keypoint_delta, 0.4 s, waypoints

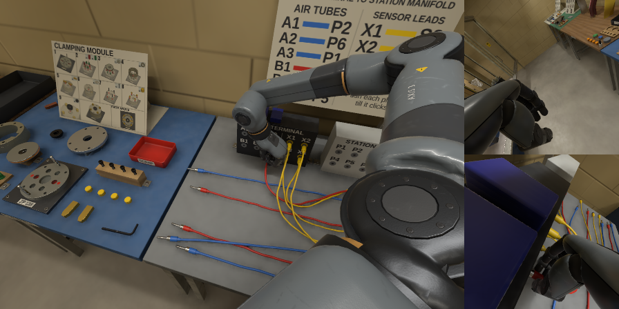R 120 560 485, -14 98 16, 93 18 -31, 10, tips 17 33 124, 25 61 125, 6 59 125, -13 40 67. L -541 104 -218, -1 100 0, 99 1 -14, 22, tips 16 -28 124, 25 -66 124, 6 -66 124, -13 -40 66. Base. Head -35 48. Camera 613, 0 74 67, 100 0 0

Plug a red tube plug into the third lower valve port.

R500500500510502497491498503t501518493i499492497m500492496r500500497 L500500500504500499495499500t500500500i500500500m500500500r500500499 B500500500
